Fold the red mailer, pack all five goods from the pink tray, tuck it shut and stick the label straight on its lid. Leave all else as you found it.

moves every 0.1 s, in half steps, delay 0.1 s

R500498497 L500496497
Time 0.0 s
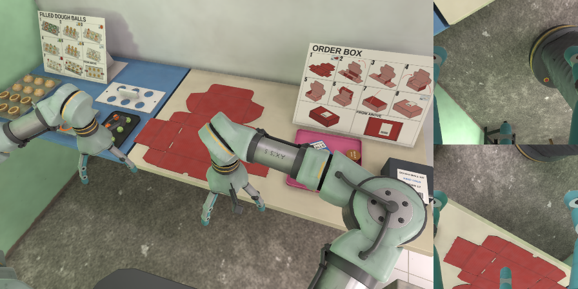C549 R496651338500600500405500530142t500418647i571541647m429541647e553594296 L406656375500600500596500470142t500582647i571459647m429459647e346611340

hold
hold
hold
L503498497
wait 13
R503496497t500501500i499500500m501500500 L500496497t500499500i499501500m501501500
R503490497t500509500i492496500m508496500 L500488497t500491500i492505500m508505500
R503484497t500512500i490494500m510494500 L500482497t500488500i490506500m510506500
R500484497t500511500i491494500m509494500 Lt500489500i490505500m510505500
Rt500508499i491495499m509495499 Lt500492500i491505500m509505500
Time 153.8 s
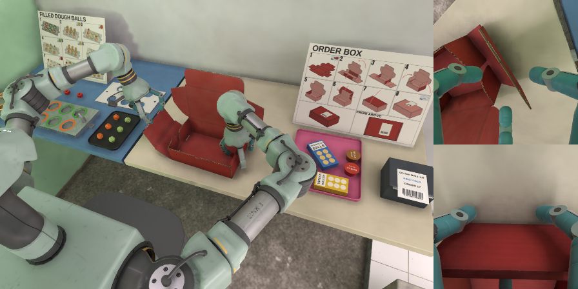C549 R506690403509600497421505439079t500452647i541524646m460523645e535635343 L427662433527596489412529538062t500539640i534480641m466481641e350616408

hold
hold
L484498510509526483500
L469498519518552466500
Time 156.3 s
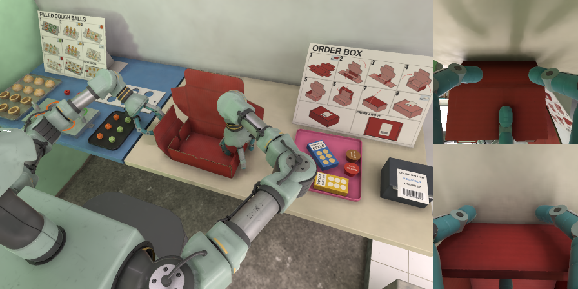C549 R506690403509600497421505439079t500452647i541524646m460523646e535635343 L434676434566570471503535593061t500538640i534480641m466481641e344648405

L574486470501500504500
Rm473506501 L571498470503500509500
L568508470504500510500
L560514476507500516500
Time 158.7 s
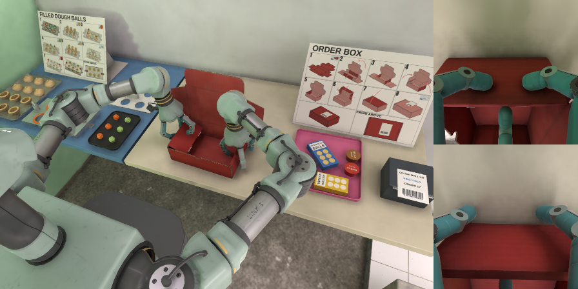C549 R506690403509600497421505439079t500452647i541524646m460523646e535635343 L452681426517598493490509599041t500529633i523489633m473484633e376630411

L504516499512500527500t500494499i494501499
L503516500511500526500i494501499
L503516500507500519500i494501499
L501516499t500497500i494501500
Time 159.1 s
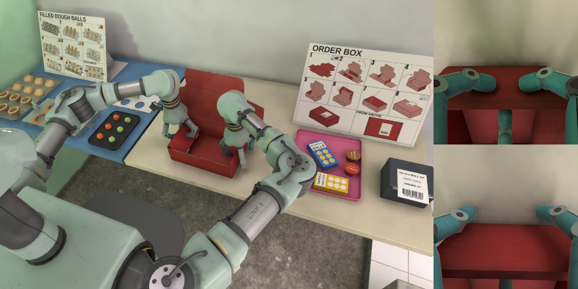C549 R506690403509600497421505439079t500452647i541524646m460523646e534635343 L452684426501600500489500599036t500524632i519491633m472483633e383627410

L500516500t500497500i494501500
L500518500t500499499i495501497m504503498
L500518500t500493496i487505491m514509493
L500518500t500488492i480509484m521513487
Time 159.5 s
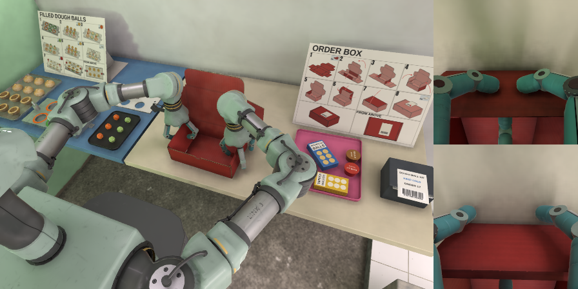C549 R506690403509600497421505439079t500452647i541524646m460523646e535635343 L451686426500600500489500599026t500521631i515495630m477486631e383628410

L500518500t500486491i479509483m521513485
L500516500t500486492i480507485m521512486
L501514499t500488495i483504490m520512487
L501512499i486502494m520512487
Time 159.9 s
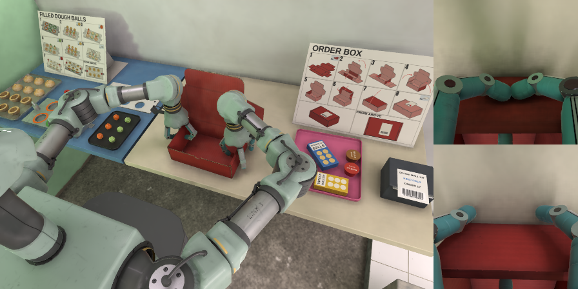C549 R506690403509600497421505439079t500452647i541524646m460523646e535635343 L451688427501600501489499599013t500514627i507502624m481488629e382629410

L501514499t500490497i486502494
L500516497t500489496i485503492m520513486
Rm473507500 L499518499t500489496i484504489
Li483505488m519513486
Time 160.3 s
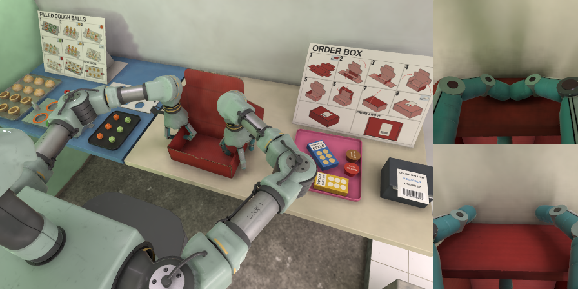C549 R506690403509600497421505440079t500452647i541524646m459523645e534635343 L450689427501600501489499599009t500512627i506501627m484490629e382630410

L499516499
Rm474506501 Lt500489494i483505487
L497514500m517511487
Li483505486
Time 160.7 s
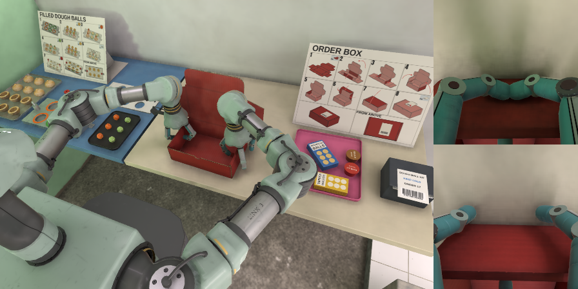C549 R506690403509600497421505440080t500452647i541524646m459524645e535635343 L450689427501600501489499599008t500511628i506501628m485490629e382630410

hold
Rm475506501
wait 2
Rt500493500i506503500m469509499 L499518499
Rm469510499 L500524500
Rm468510498 L500528500499500501500
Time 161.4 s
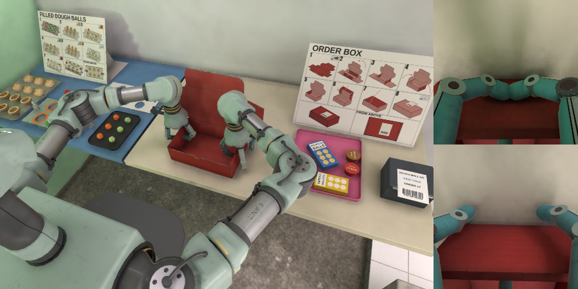C549 R507690403509600498421505440087t500446647i546526647m458524645e535635343 L450689427501600501489499599007t500511628i506501628m486491627e382630410

R497528497m468510498 L500530500m516511489
R496496496i501501500m468511498 L500532500m516510490
R494458494m468511498 L499532499
R492422494 L499530499
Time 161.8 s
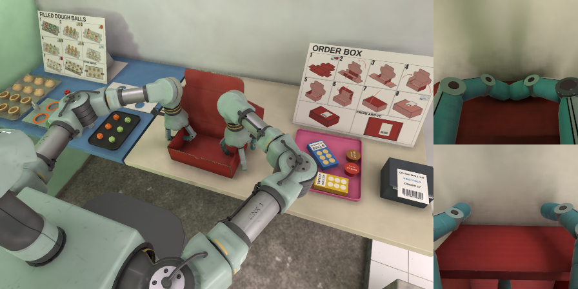C549 R506689402510599496420505440105t500445647i547527646m435531646e534633344 L450691427501600501489499599007t500511628i506501628m486490627e382632410

R492392494m505500500
R489382488500502497500m521495502
R479388490501504501500m522494502
R442418492508510514500m515496501
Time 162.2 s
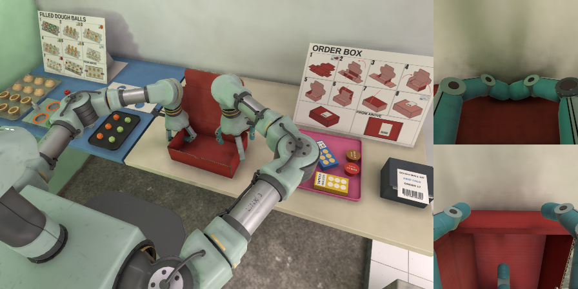C549 R504668401511599496419507441097t500445647i547527646m448529646e534618344 L451692427501600501489499599007t500511628i506501628m486490627e382632410

R401452492515516527500e494494506
R370484495520522539500e499526504
R359500494523526541500e498544507
R356508494525526543500e497556508
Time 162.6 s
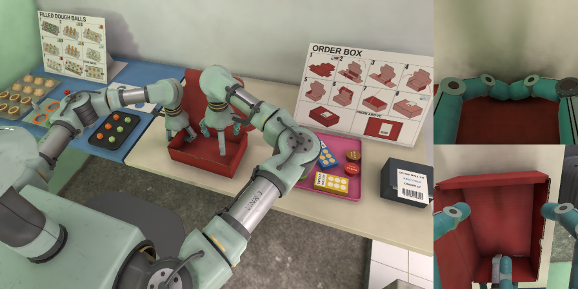C549 R481665400491599508412496452094t500445647i547527646m452528646e533618344 L451692427501600501489499599006t500511628i506501628m486490627e382632410

R359512494523526541500
R380524499519520534500
R405536505512512524500
R435544510507506513500
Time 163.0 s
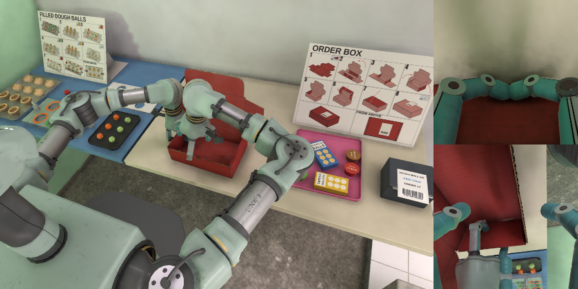C549 R461669401474594520409484461094t500445647i547527646m452528646e531628347 L451692427501600501489499599007t500511628i506501628m486490627e382632410

R454544513
R474532508
hold
R497504500
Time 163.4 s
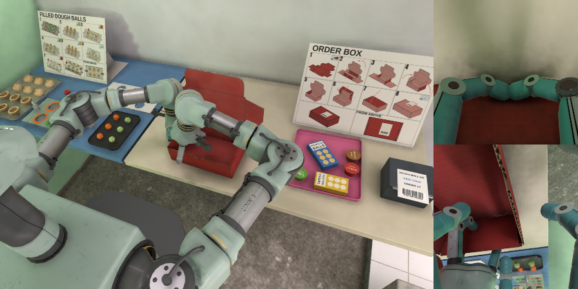C549 R456674403474594521409483462094t500445647i547527646m452528646e527633350 L451692427501600501489499599006t500511628i506501628m486490627e382632410

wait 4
R500500500
hold
hold
hold
R503506500
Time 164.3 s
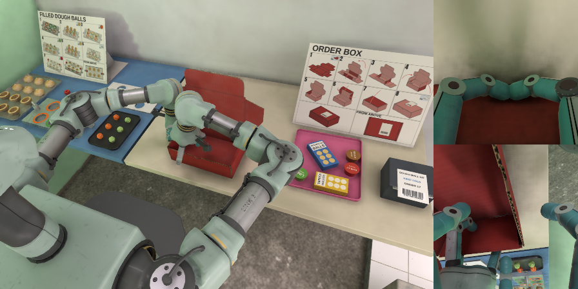C549 R456675403473594521409483462094t500445647i547527646m452528646e527633350 L451692427501600501489499599006t500511628i506501628m486490627e382632410

R504512501
R506520500
R506520500
R504520499
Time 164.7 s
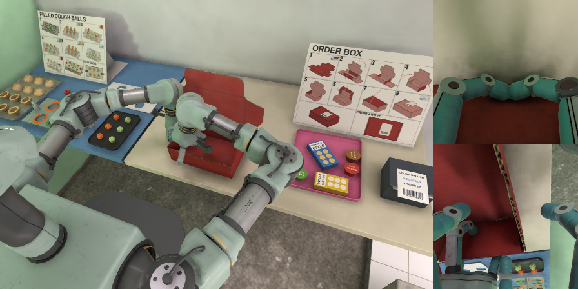C549 R457678403473594522409483462094t500445647i547527646m452528646e528635349 L451692427501600501489499599006t500511628i506501628m486490627e382632410

R503520497
R503524497m502498501
R503526497
Rm505496502
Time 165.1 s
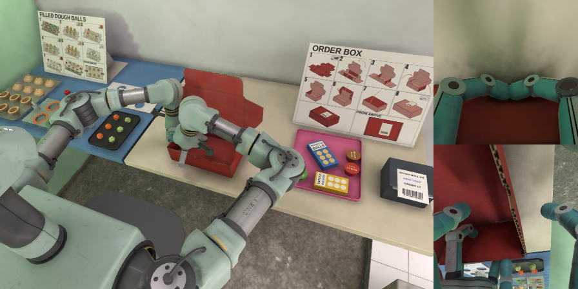C549 R458679403471593524410482461099t500445647i547527646m446532645e529638348 L450692427501600501489499599006t500511628i506501628m486490627e382632410

Rm508494502
Rm510493502
R500518500m511491503
Rm512490503
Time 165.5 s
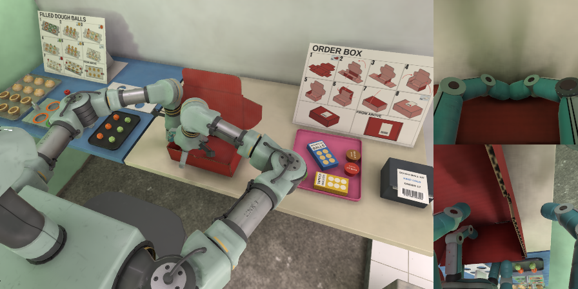C549 R458679403471593524410481461099t500445647i547527646m446532645e529639347 L450692427501600501489499599006t500511628i506501628m486490627e382632410

Rm514490503
R503522500m515489502
R506528500m515488502
R507534499m516487502
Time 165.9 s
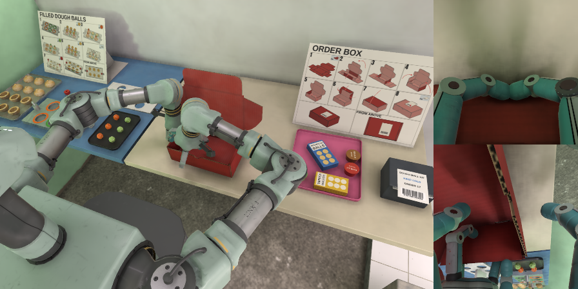C549 R458679403470592525410481461098t500445647i547527646m447532646e530639347 L450692427501600501489499599006t500511628i506501628m486490627e382632410

R506538497m517486502
R506540497m519484502
R506542497m521483502
R507544499m523481501 L499516496
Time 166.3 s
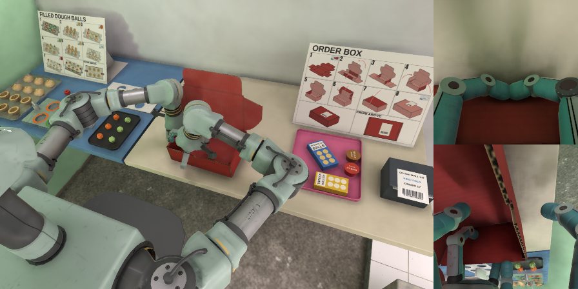C549 R459680403469591526410480460101t500445647i547527646m444534646e531641346 L450692427501600501489499599006t500511628i506501628m486491628e382632410

R506546500m525480501
Rm528478500
R503542500m530475500
Rm532473500
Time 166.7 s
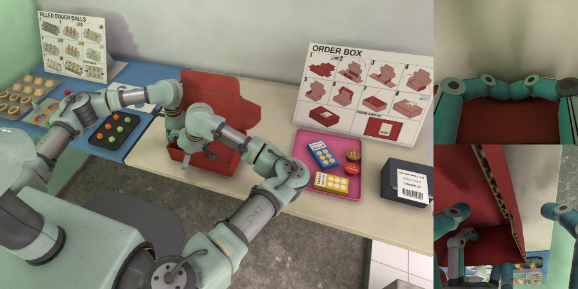C549 R459681403467591527411480460102t500445647i547527646m442536645e532643345 L450692427501600501489499599006t500511628i506501628m486491628e382632410

Rm534472499
Rm536471498
Rm538470497
Rm539469496
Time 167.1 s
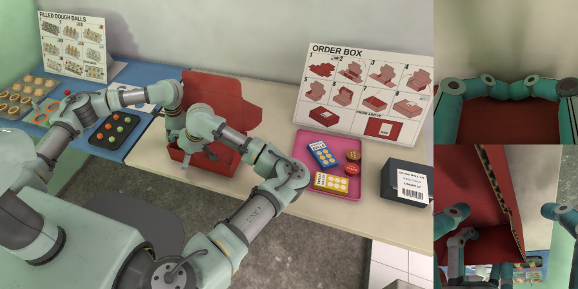C549 R459681403467590528411480459101t500445647i547527646m444534645e532643344 L450692427501600501489499599006t500511628i506501628m486491628e382632410

Rm538469496
hold
R499530504479504481500t500505500i493496500m512490503
R490508510472504474500t500509500i489494498m505495502
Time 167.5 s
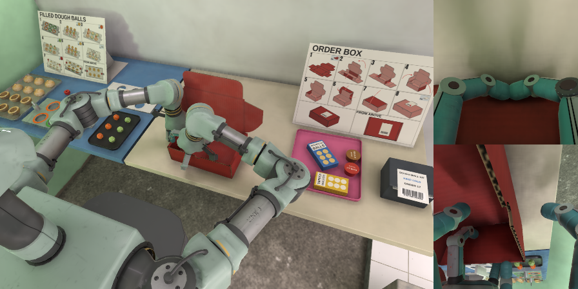C549 R459681403468591526411480460097t500447647i544526646m444534645e531643345 L450692427501600501489499599006t500511628i506501628m486491628e382632410

R484488512469504471500i490494497m504496502
R483472514476504475500t500506500i490494492m504495502
R499450504489502486500t500509494i488493487m503495502
R524418491504500501500t500511490
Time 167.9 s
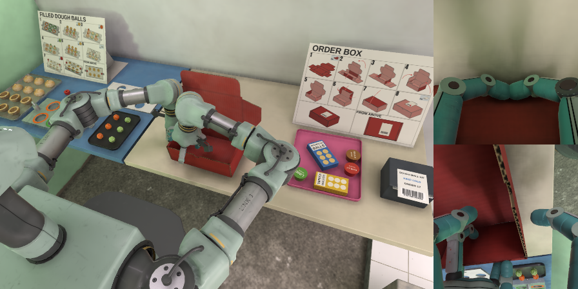C549 R457677404477596517408485463079t500456646i531518639m447531646e525632352 L451692427501600501489500599006t500511628i506501628m486491628e382632410

R561410483504492501500t500511488i496498494e543456470
R599436485492482489500t500510493i500500501m505497500
R623472490478472471500t500509499i492495498m518489500
R633490494471468461500t500498502i499499499m506496500
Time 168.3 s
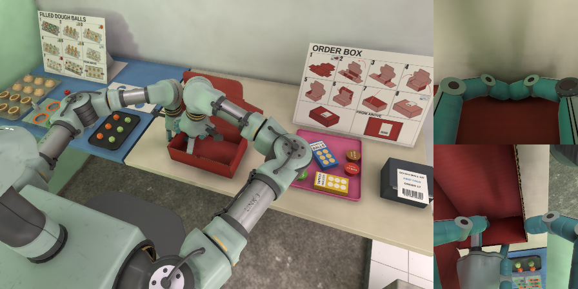C549 R475665402483598510412490453056t500471636i524514633m456526646e531623347 L451692427501600501489499599006t500511628i506501628m486491628e382632410

R630500491472470463500t500495501i500500499m509494500
R621508484479476470500t500495499m510494491
R608518477486484480500t500499498m510494493
R595526469t500502497m511494488
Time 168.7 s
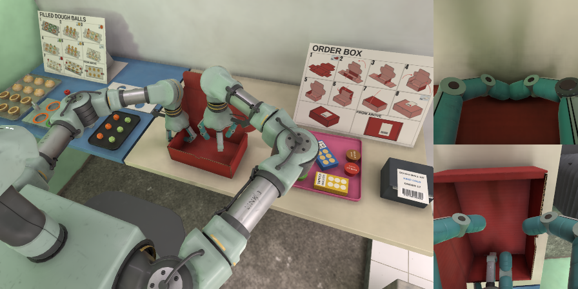C549 R494667399498600497418497443052t500466635i526515633m466519641e534618343 L451692427501600501489499599006t500511628i506501628m486491628e382632410

R571526470496496496500m505498494
R541518480t500502498m504498494
Rm503498497
Rt500502500i498499499m502499499
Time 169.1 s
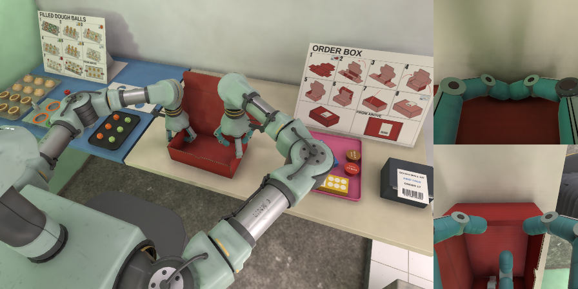C549 R503670395500600496419497442046t500468632i526515633m473516633e539620338 L451692427501600501489499599006t500511628i506501628m486491628e382632410

Rt500506500i490494495m510494496
Rt500501500i501500500m501499500
R501514499506500503500t500502500i497498501m504498500
R504544496513500510500t500506500i498499503m503498502
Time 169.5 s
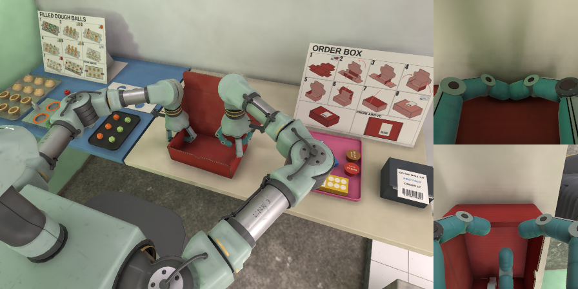C549 R503671395500600496419498441038t500471633i523513632m477513632e540621338 L451692427501600501489499599006t500511628i506501628m486491628e382632410

R506564494514500514500t500506500i497498501
R504562496511500512500t500505500i496498500m504498500
R500546500t500504500i495498500m505497500
R497534500i496498500m505497500
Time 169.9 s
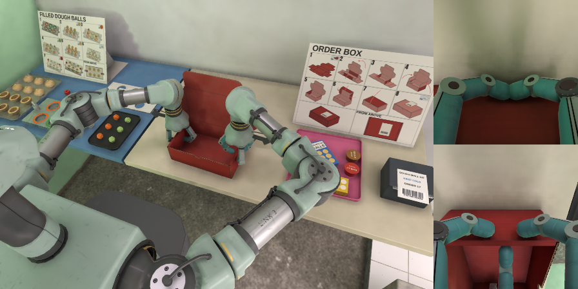C549 R504682395493600503419497441025t500479633i517510633m482510633e543632334 L451692427501600501489499599006t500511628i506501628m486491628e382632410

R494522500t500503500i496497500m505497500
R496514501t500504500i496497500m505497500
R496508501t500504500i496497500m505497500
Rt500504500i495498500m501500500
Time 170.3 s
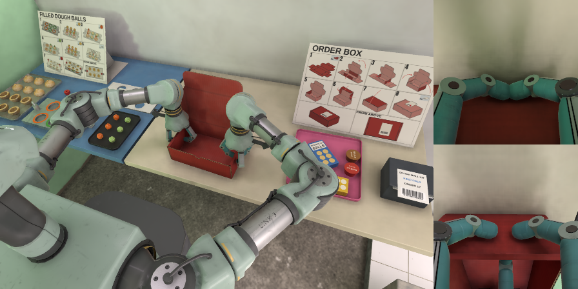C549 R503685395493600503419497441016t500482633i514507633m487508633e543634334 L451692427501600501489499599006t500511628i506501628m486491628e382632410

R497502500t500504500i500501500
R494500500t500505499
Rt500505499
Rt500506499
Rm500499499
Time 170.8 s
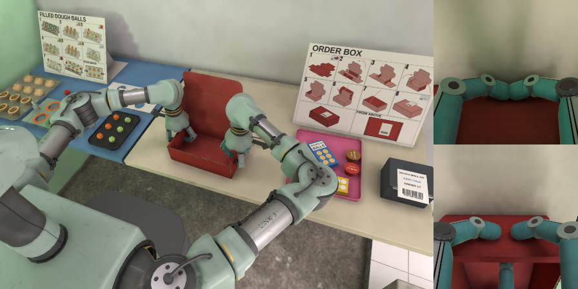C549 R503685395494600504419497442015t500486634i514508633m486509633e543634334 L450692427501600501489499599006t500511628i506501628m486491628e382632410

Rt500506499
Rt500506499
hold
Rt500507498
Rt500507498
Rt500507498
Rt500507495i493496496m507495495
R500500506500498500500t500513489i485491488m516490487 L504510499499498501500
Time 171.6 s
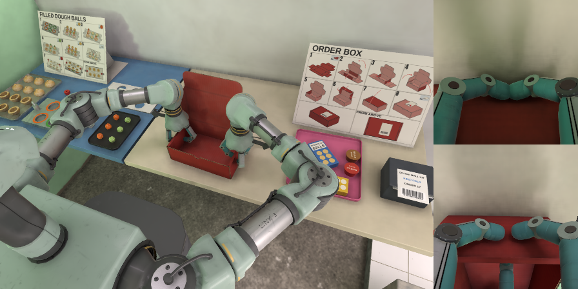C549 R504685395494600504419497442013t500490635i513508632m485510633e543634334 L450692427501600501489499599006t500511628i506501628m486491628e381632410

R515496516500494500500t500518483i479488481m523485479e494512506 L513502504500496500500
R536494532500490500500i484491485 L525498512501490499500
R553494546500484500500t500517485i486493487 L539498518501486499500
R564494555501482501500i486493488 L548498518500482500500
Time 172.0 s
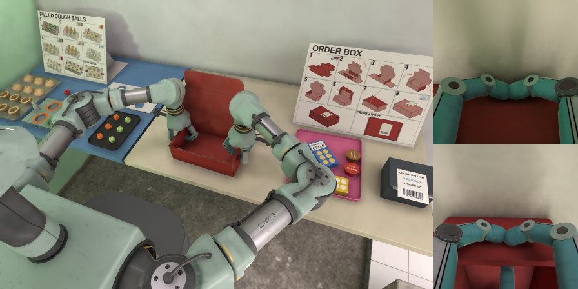C549 R509685400494600503422497438006t500492632i506503628m486510632e542636335 L454692430501600502484498599006t500511629i506501629m486491628e385632409

R565494559501480501500t500516486 L551498518500480500500
R560494554503480500500 L545498515499480499500t500487492i481507484m518512487
R549496545501482499500 L538498513499484499500
R532496530 L525500509499490499500
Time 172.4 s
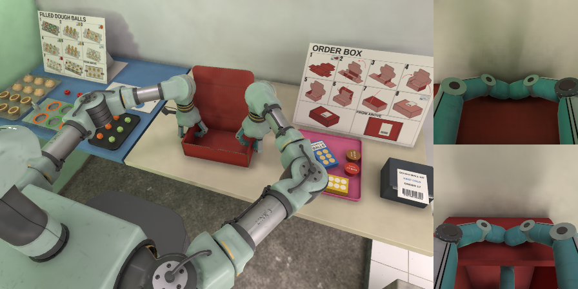C549 R520685409493600502429497430006t500492632i506503628m486510632e538637339 L462692433501600501473499596006t500511630i505501630m486491629e395631407

R515496516500492500500 L514500503501494499500
Li481507482m518512485
Lt500487490
hold
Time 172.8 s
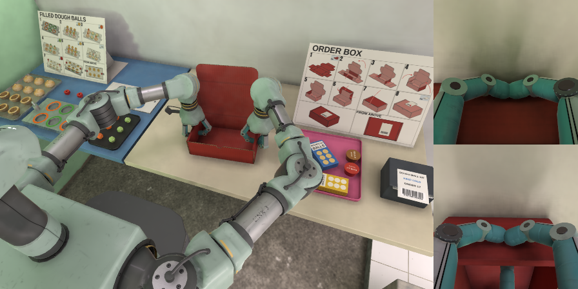C549 R522684411493600502431497428006t500492632i506503628m486510632e536637341 L464692434501600502471498596006t500511630i505501630m486491629e397631407

hold
Lt500491495i487504490m516511489
Lt500502506i498498506m503503507
Lt500532519i531480521m475487520
Lt500556519i558464519m449472518
Lt500558510i555465510m451473510
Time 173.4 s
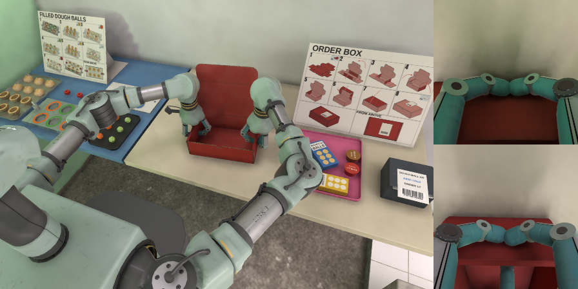C549 R522684411493600502431497428006t500492632i507503628m486511632e536637341 L464692433501600502471498596032t500527644i518493645m478487643e397631407

Lt500537500i543472498m461478501
Lt500523495i526482493m472484495
Li512492496m477487493
Lt500506498i504497498m484490493
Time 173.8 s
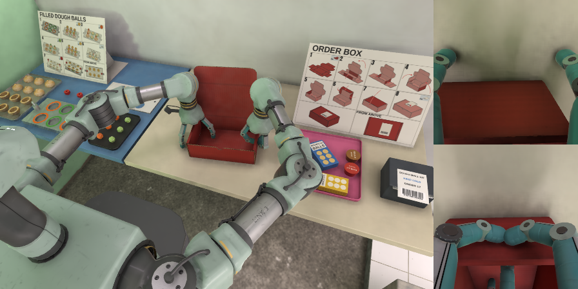C549 R522685411494600502431497428006t500492633i507503628m486511632e536637341 L464692434502600501471499596142t500579648i569460647m433461648e397631407

Rt500510492i489495492m516488488 Lm490494495
Rt500497506i502502509m506494503 Lm495497497
Rt500469517i531519522m477511518 Lm502501501
Rt500440516i553533520m450527515 Lm507504503
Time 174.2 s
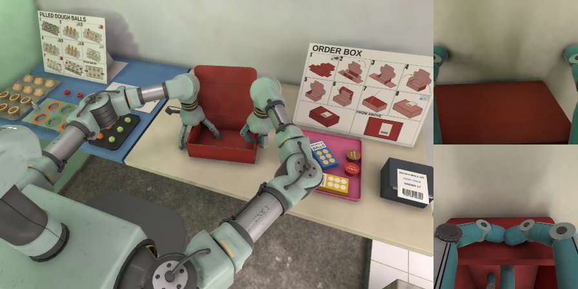C549 R522684412493600502431497427015t500485640i512505638m484510639e536636341 L464692433501600502471499596142t500582647i571459646m421454643e398631406

Rt500440508i557535509m449528509 L496500499500500500500m507504504
Rt500459499i539523498m463521498 Lm505503503
Rt500479495i520511495m482510495 L497498497m504503502
Rt500489497m492505497 Li501500500m505503502
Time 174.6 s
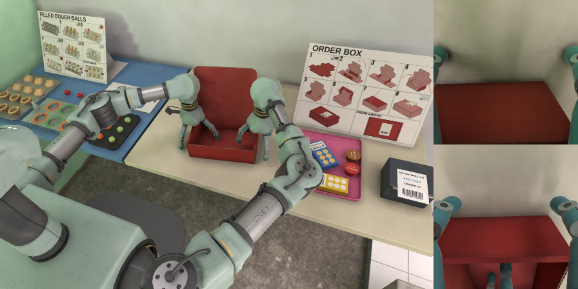C549 R522684412493600502431497427135t500426649i566538648m434538649e536637341 L464692433501600501471499596142t500582647i571459646m425457645e398631406

Lm505503502
Rt500498500 Lm505503502
Li500500501m505503502
R499492499t500505500i497498500m503498500 L496496499t500497500i496501501m507504502
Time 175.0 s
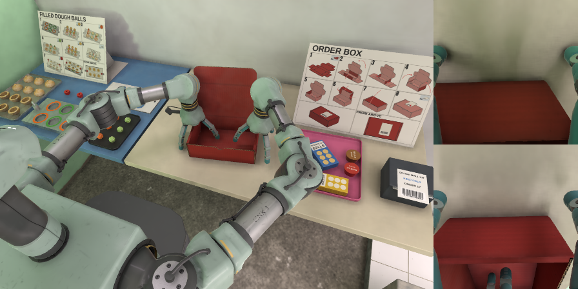C549 R522684411493600502431497427142t500418647i571540646m429541647e536637341 L464692433501600501471499596142t500582647i572459646m428459646e398631406

R496462493t500512500i489494500m510494500 L494462494t500488500i489506500m512507501
R495424486501502499500t500512500m510494500 L493422490
R492396474501512499500t500510500i490495500m510494500 L495386486t500490499i492505499m509505499
R491388462500524500500t500506500i490495500m510494500 L490374481500498500500t500494499i491505499m509505499
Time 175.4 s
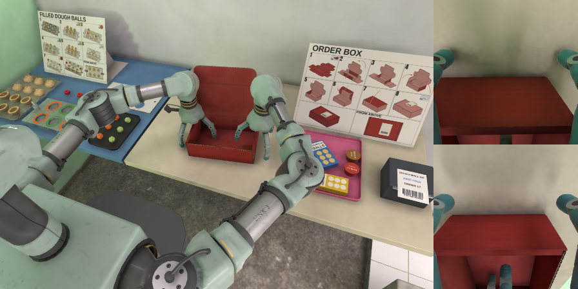C549 R522675410494600503430498429122t500431647i559534647m440535647e538630340 L464682432501600501471499596123t500570647i560465647m440466647e396625407

R487410452497546500500t500505500i490494500m510494500 L475384480492480500500t500494500i490506500m510505500
R486440445497568500500t500505500i490494500m510494500 L457402478482458498500t500494500i490506500m511506500
R483464442494582500500t500506500i496498500m504498500 L437432480473434498500t500494500i489506500m511506500
R483474442494588500500t500507500i496498500m504498500 L427456482468420498500t500493500i490506500m510506500
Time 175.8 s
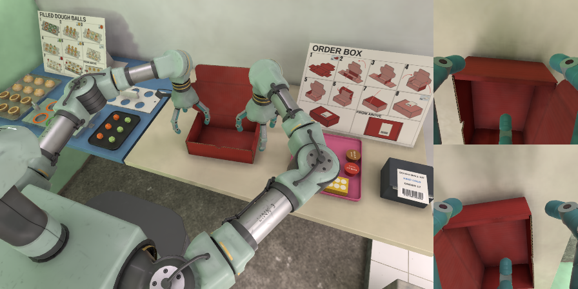C549 R520663401495600504410497457101t500438647i549528647m451528647e543619333 L458665429502600494452506587100t500562646i549472647m452472647e390612407

R481476440494588500500t500508500i498499500 L418474481465414498500t500492500i490506500m510506500
R481478440497588500500t500503500i491494500m509495500 L417480483462412498500t500491500i490506500m510506500e407480507
R481478440497588500500t500499500i499499500m501499500 L415482481462412498500t500491500i490506500m510506500
R481478440496590501500t500500499i498499500m502499500 L417482480463412496500t500491500i490506500m510506500
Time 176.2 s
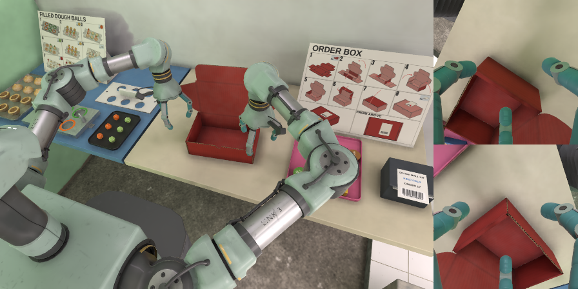C549 R517659391497600504400497509089t500443647i543525647m456525647e547610325 L444661425512596476415522548075t500552646i537479647m464479647e373608409

R483478439494590500500t500503500i503502500m497502500 L417482480463412496500t500489500i490506500m510506500
R484478440494590500500t500503500 L417484480463412496500t500488500i489506500m511506500
R484478440496588499500t500502500 L416482479463412496500t500488500i490505500m506503500
R484478440496588499500 L416484479462412498500t500488500i495502500m505503500
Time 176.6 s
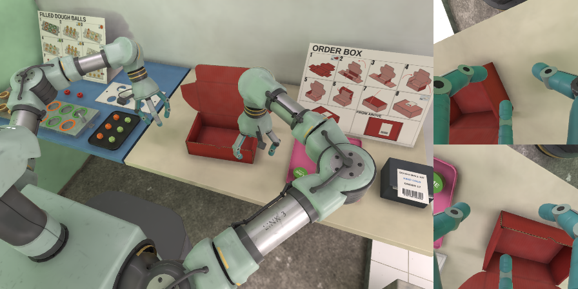C549 R514656382499600503416498554091t500445647i546527647m454527647e549601318 L432658423527591467404529500051t500540647i527485647m474485647e351607407

R484478440497588500500 L417482477463412496500t500488500i497502500m503502500e376500461
R484480443496586501500 L417482477463412496500t500496499i494504498m507504498
R488484459497562500500 L418482476463412496500t500487495i480512490m520512490
R493490476497534500500 L418482476463414496500t500498500i499501500m501501500
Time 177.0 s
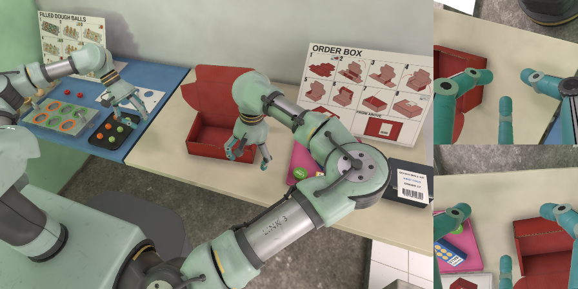C549 R512653372500600501453499588091t500446647i546527647m453527647e549593311 L418655419547583468420524445034t500528646i520489646m480489646e328607399

L418484476463414499500t500491498i493504497m507504497
L423484477465416498500t500503503i511494505m489494505
L445488483473440498500t500502502
L471492490487468498500
